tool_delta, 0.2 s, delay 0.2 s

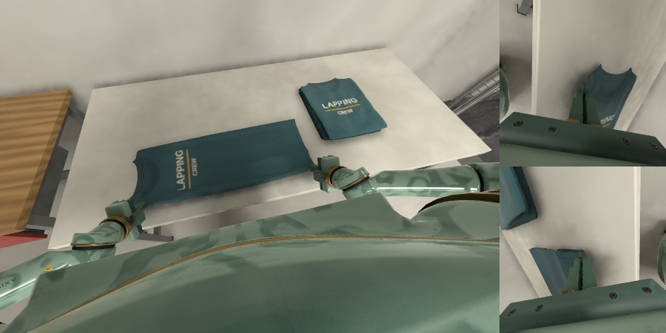R 242 566 273, -13 79 59, 17 61 -77, 3. L -366 566 129, -14 79 60, -17 -61 77, 3. Base. Camera 592, 0 90 44, 100 0 0

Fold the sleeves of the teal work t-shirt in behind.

R500499501500500500498 L500501501500500500499 B500500500
